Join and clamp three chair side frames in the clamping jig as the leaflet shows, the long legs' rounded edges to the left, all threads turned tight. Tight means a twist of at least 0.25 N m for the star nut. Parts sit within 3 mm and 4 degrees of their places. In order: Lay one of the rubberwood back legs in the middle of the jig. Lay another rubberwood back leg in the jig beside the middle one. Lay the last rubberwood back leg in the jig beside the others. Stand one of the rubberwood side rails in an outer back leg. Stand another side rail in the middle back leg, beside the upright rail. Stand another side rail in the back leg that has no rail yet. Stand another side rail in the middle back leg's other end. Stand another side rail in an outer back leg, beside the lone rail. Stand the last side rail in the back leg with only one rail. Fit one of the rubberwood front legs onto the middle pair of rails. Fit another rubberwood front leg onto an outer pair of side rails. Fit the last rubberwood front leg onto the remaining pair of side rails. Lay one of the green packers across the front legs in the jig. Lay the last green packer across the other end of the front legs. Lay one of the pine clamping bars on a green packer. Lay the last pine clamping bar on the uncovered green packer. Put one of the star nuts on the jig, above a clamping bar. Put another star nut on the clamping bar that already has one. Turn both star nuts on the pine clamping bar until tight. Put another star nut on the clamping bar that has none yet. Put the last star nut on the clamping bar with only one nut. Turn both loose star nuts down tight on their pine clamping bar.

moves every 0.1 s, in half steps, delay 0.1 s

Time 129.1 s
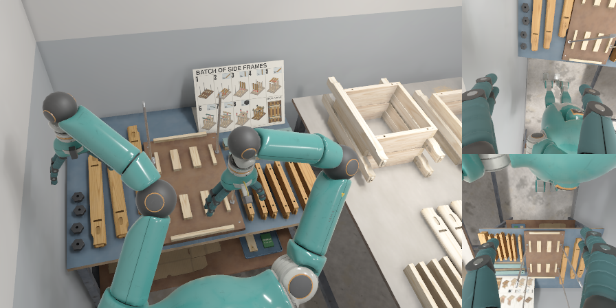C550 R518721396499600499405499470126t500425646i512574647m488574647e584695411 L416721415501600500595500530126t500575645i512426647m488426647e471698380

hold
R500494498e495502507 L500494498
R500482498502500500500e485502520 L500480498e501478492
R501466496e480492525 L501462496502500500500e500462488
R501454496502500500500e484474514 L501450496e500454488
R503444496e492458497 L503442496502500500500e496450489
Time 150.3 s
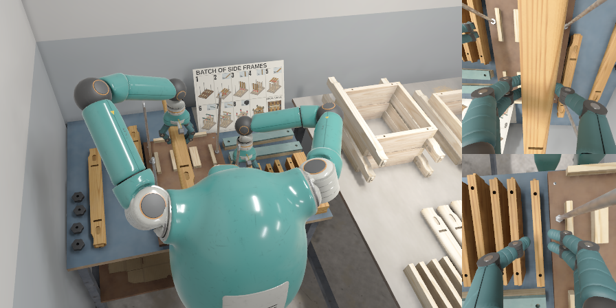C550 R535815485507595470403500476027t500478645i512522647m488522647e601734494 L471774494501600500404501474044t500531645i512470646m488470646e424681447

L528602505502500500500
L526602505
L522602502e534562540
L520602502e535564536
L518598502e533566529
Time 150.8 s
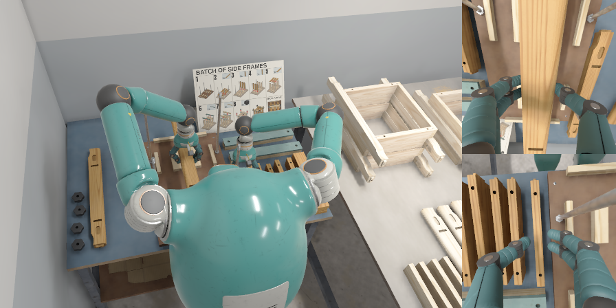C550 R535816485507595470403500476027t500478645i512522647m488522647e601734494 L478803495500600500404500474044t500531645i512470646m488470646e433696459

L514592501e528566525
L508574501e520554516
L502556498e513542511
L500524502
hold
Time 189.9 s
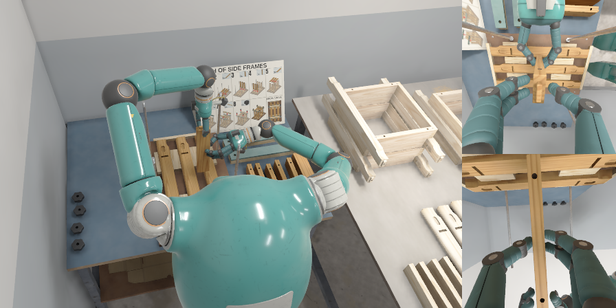C550 R499792500408530477524500403013t500484645i512514646m488514646e613769470 L494762498501600500523500403026t500522645i512479647m488479646e439683450

L500502500t500495500i500506500m500505500
L500502500t500495500i500506500m500504500
Lt500495500i500506500m500505500
Lt500501500i500501499m500502500
Lt500492497i500508497m500506498
Lt500482492i500514494m500512495
Rt500516493i500486494m500486494 Lt500476488i500519492m500517493
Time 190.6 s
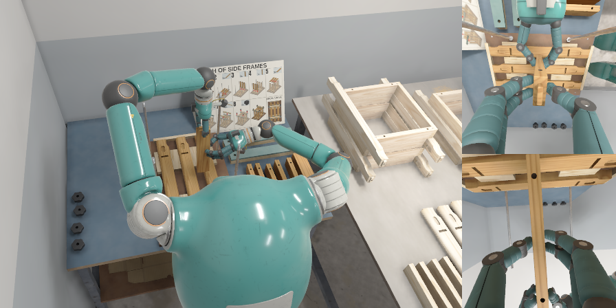C550 R499792500408531477524499403013t500484645i512514646m488514646e613769470 L493762498501600500523500403016t500518646i512485647m488485647e439684450

R502500500t500506498i500495498m500495498
Rt500499500i500501500m500501500 Li500519492m500517493
R502500500t500498500i500502500m500502500
R508498503t500497500i500503500m500503500
R529490508t500496500i500504500m500504500
R553484512500500498500t500493500i500508500m500508500
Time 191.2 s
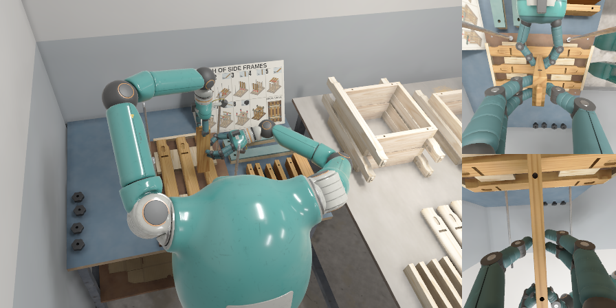C550 R500792500408530477524499403019t500481645i512517647m488517647e614769470 L493763498501600500523500403013t500515645i512485647m488485646e439684450

R559484510493502487500
R554490504484506473500t500499500i500502500m500502500e543438511
R550494498475514454500i500499500m500499500
R551500490466524439500 L496498502
R553508484461534435500 L485494507
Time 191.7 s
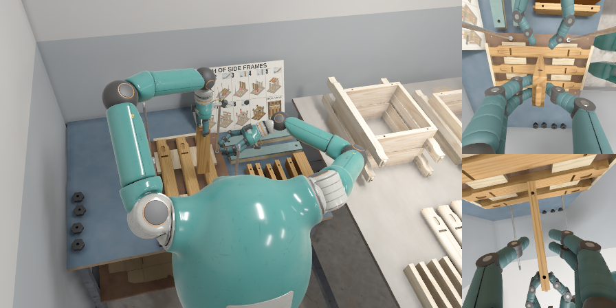C550 R515789502416550478514481403029t500477645i512522647m488522647e626751472 L493763499501600500523500403013t500515645i512485647m488485646e439684450

R556516478461542435500 L471490516
R560522472465550437500 L450486526502500500500
R565530469468556439500 L431486537
R567538463474558440500 L421490542502498500500
R567546461482560441500 L418500546e478514496
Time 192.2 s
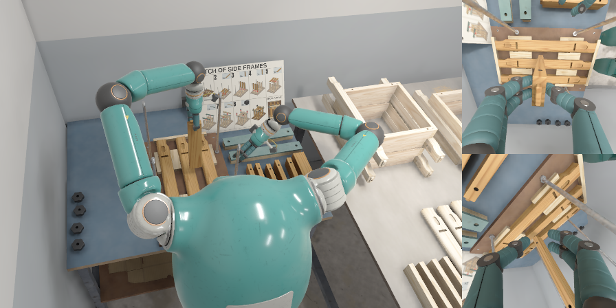C550 R532795495448584487455459421028t500477645i512522647m488522647e631731474 L481760505501600501523501403013t500515645i512485647m488485646e432687448

R561548466488562441500 L418508548500498502500
R550548472494564443500 L420516546500498502500
R536548479498562450500 L424520544
R523544486501556458500 L433518543502498500500
R513544491502540470500 L449514534
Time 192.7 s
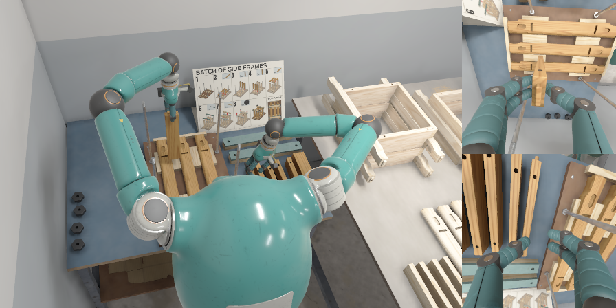C550 R546807487487599497410487459028t500477645i512522647m488522647e626730477 L462763516501600501525501403013t500515645i512485647m488485646e429692449

R506542496503522484500 L466510522
R504528498 L483504513
L489502507
R500502498 L496502504
hold
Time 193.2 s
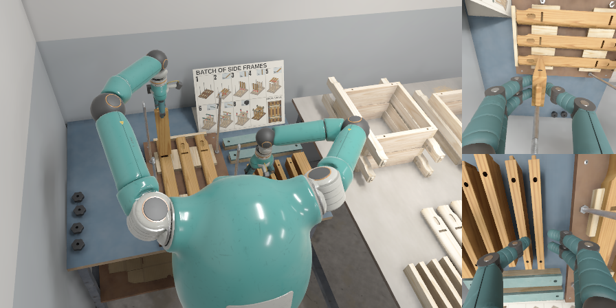C550 R549815486501600500403501477028t500477645i512522647m488522647e620735480 L453765522501600502525502403013t500515645i512485647m488485646e429697451

hold
hold
R498518498 L500506500502498502500
R498536498 L500512498
R500542498 L498512498502498502500
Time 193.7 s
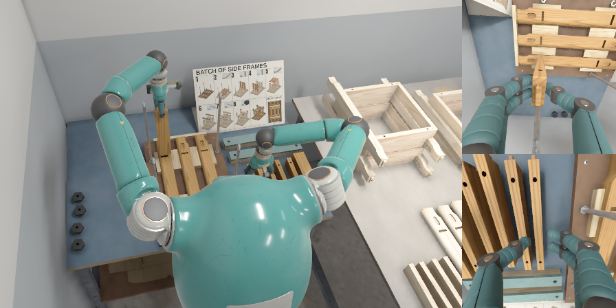C550 R548818486501600500403501477028t500477645i512522647m488522647e619738480 L453767522500600503526503403013t500515645i512485647m488485646e429697451

R500540500 L498506500
R498538500e494516502 L500506500
R500534500t500504500i500496500m500496500 L500508500e504498502
R500520500t500505500i500495500m500495500 L500510500
R500508500i500495500m500495500 L500506500
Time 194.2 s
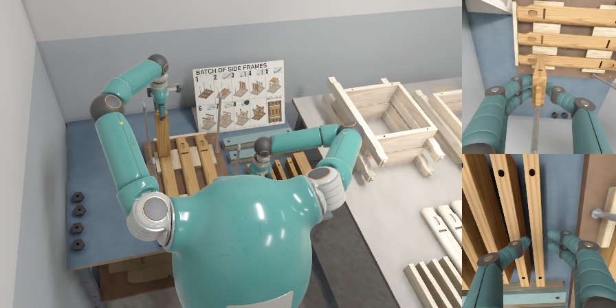C550 R548827486501600500403501477026t500478645i512521647m488521647e618742480 L452769522499600503527503404013t500515645i512485647m488485646e429698451

R500504500t500499500i500495500m500495500
R500504500t500498500i500495500m500495500 L500502500
Ri500495500m500495500
R500502500i500495500m500495500
Ri500495500m500494500
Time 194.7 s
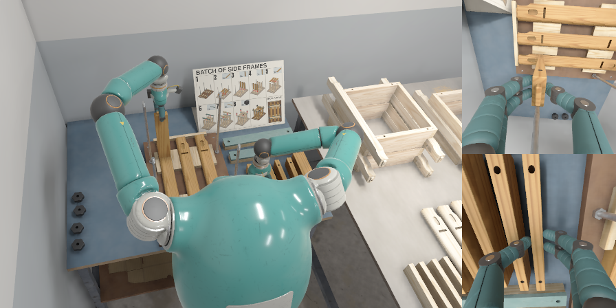C550 R548829486501600500403501477018t500479645i512514647m488514647e617743480 L452770522499600503527503404013t500515645i512485647m488485646e429698451

Rt500504499i500497499m500497499
Rt500514495i500491496m500491496
Rt500522491i500486493m500485493
Rt500524490i500483492m500483492 Lt500479490i500520491m500518492
R500496500t500523490i500482492m500482492
R500478500m500482491 L500502500
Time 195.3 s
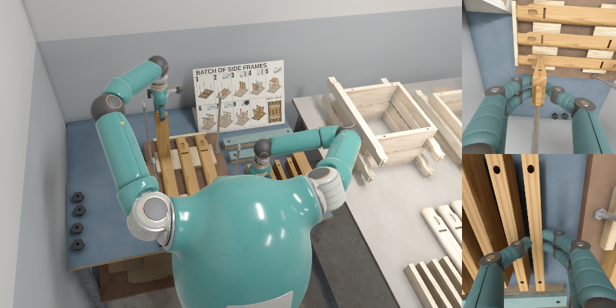C550 R548829486501600500403501477013t500481645i512511646m488512647e617743480 L453770522499600503527503404013t500515645i512485647m488485646e429698451

R500456500 L500506500
R500438500 L500508500
R502428500500500502500 L500508500t500485494i500514495m500513495
R505428512497508510500 L500502500t500496499i500504499m500504499
R508436527491518517500 Lt500501500i500499500m500499500
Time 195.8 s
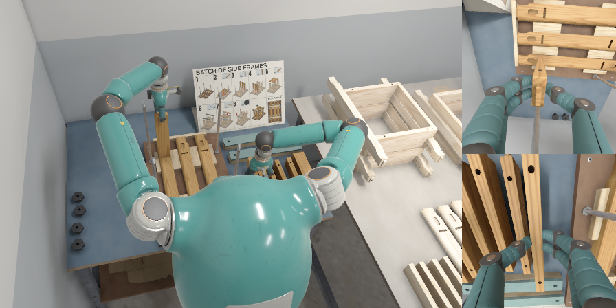C550 R548817486500600500403500477013t500481645i512511647m488511647e620736480 L453771522499600503527504404013t500515645i512485647m488485646e429698451

R513440545482530527500 Lt500502500i500498500m500498500
R514440559477538536500 L500500500t500503500i500497500m500497500
R511444561473542540500 Lt500504500i500495500m500496500
R507448561469542540500 L500490500t500506500i500494500m500494500
R500452556465540537500 L500468500
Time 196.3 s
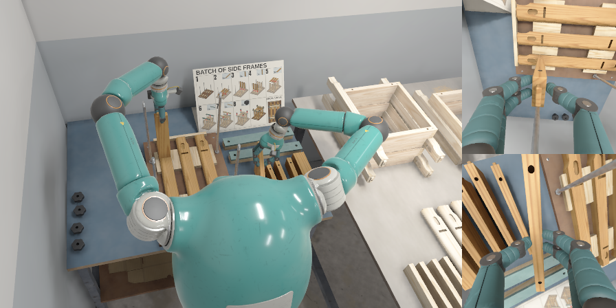C550 R551801498472595488404473507013t500481645i512511647m488511647e633727472 L453771522499600503527503404020t500519645i512482647m488482647e429699451

R490454549463536535500 L502448498m500497500
R477456538459532535500 L508446495
R466460528459528533500 L519454487498500500500
R453464515462524531500e483524513 L540454475496500500500e513466493
R440468502462522529500 L561454464494502500500e517460491
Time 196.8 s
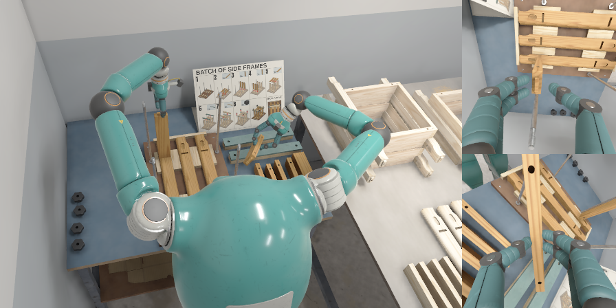C550 R545787510435570472428455553013t500481645i512511647m488511647e632733472 L456759521499600503527503404030t500524645i512477647m488477647e430691449

R429478485462522527500 L574456455494502500500e519462491
R420488470462522525500 L580464452e519466493
R415498456462522525500 L584468450e521466492
R416514450460522523500e485580487 L586478450498502498500e524472496
R421522458460522523500e480604476 L586482452500502498500
